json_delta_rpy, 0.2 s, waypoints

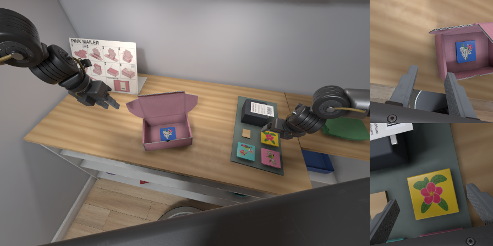R 416 -495 81, 33 -17 -93, -46 -89 0, 96. L 550 197 251, 20 -25 -95, -35 -92 17, 39. Head -10 53. Camera 123 -13 649, 59 -10 -80, -17 -98 0

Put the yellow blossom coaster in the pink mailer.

{"right": {"position": {"x": 2.3, "y": 0.5, "z": -44.9}, "rotation": {"roll": -0.2, "pitch": 0.0, "yaw": 0.5}, "grip": 0.84}, "left": {"position": {"x": 0.4, "y": -0.2, "z": -0.4}, "rotation": {"roll": -0.2, "pitch": 0.1, "yaw": 0.2}}, "head": {"pan": 0.4, "tilt": 0.0}}
